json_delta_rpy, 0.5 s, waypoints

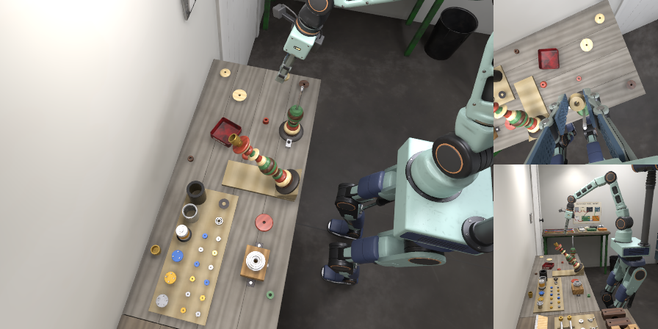R 483 -205 302, 22 -3 -98, -13 -99 0, 30. Base. Camera 443 466 1077, 9 -42 -91, -97 -23 1

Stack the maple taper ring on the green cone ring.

{"arm": {"position": {"x": -58.5, "y": 7.9, "z": -12.6}, "rotation": {"roll": 0.3, "pitch": 0.4, "yaw": 0.1}, "grip": 0.14}, "base": {"forward": 0.0, "left": -0.1, "turn_left": 0.0}}
